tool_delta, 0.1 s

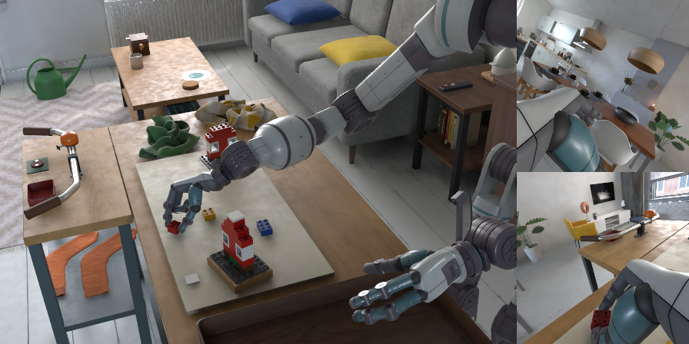R -268 989 1378, -37 76 -54, -81 2 58, 14, tips 22 33 153, 24 80 155, 9 54 81. L 160 742 824, -90 39 19, 29 22 93, 119, tips 21 14 152, 30 -130 154, 6 -130 154. Base. Camera 1030, -2 52 86, 100 4 0

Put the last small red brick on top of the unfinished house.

R506506468499500501487t501511497i502488497m500500498 L499500500500500500500t500500500 B500500500
